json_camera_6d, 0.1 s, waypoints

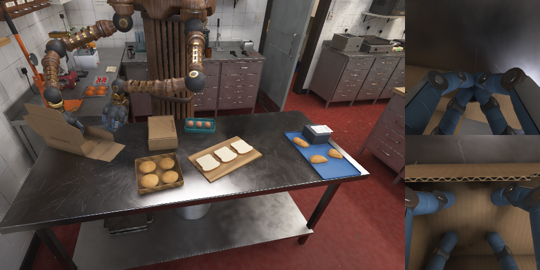R -796 17 1313, -3 81 59, 45 54 -71, 74, tips 0 -46 179, 48 0 179, -1 47 179, -47 0 179. L -541 -38 1317, -34 79 52, 84 0 55, 6, tips 0 14 178, 11 1 178, -1 -12 177, -12 2 178. Base. Camera 1723, 4 -81 -59
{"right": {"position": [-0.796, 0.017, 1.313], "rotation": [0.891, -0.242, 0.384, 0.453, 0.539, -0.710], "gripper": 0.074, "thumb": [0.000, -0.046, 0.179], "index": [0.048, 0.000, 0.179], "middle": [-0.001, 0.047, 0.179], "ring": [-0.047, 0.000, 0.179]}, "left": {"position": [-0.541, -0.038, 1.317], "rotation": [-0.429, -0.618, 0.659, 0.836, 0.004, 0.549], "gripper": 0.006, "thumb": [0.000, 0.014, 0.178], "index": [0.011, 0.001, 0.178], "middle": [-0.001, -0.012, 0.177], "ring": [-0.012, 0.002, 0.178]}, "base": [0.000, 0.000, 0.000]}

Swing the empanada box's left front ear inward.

{"right": {"position": [-0.796, 0.033, 1.327], "rotation": [0.891, -0.239, 0.386, 0.453, 0.541, -0.709], "gripper": 0.077, "thumb": [0.000, -0.048, 0.180], "index": [0.047, 0.001, 0.181], "middle": [0.002, 0.049, 0.180], "ring": [-0.047, -0.001, 0.181]}, "left": {"position": [-0.559, -0.006, 1.286], "rotation": [-0.439, -0.633, 0.638, 0.849, -0.058, 0.526], "gripper": 0.000, "thumb": [0.000, 0.011, 0.177], "index": [0.008, 0.002, 0.177], "middle": [0.000, -0.010, 0.176], "ring": [-0.009, 0.002, 0.176]}, "base": [0.000, 0.000, 0.000]}
